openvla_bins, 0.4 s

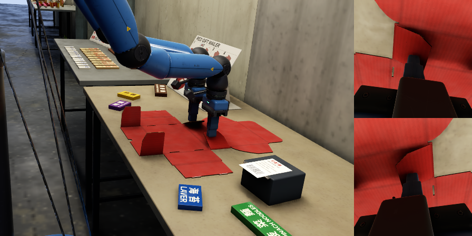R 116 50 1308, -8 94 32, 37 32 -87, 0. L 57 -2 1443, -9 94 33, 37 34 -87, 0. Base. Camera 503, 8 -94 -32

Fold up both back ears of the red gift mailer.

124 141 139 128 128 128 0 129 145 128 128 128 128 0 128 128 128
